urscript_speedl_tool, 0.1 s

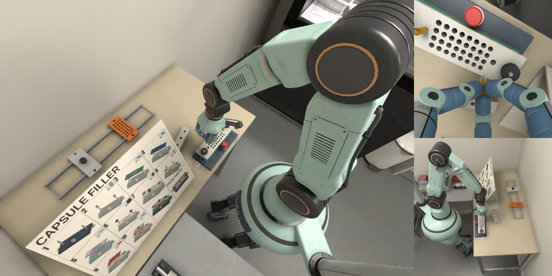R 91 692 384, -1 100 0, -63 0 -77, 3, tips 0 -9 146, 9 5 146, -8 4 146. Base. Camera 812, 11 87 47, 99 -13 0

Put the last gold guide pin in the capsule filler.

speedl(in_tool([0.048, 0.017, 0.056, -0.02, 0.01, -0.13]), a=5)
rq_move(255)
set_thumb([0.000, 0.000, 0.000])
set_index([0.000, 0.000, 0.000])
set_middle([0.000, 0.000, 0.000])
set_base([0.000, 0.000, 0.00])
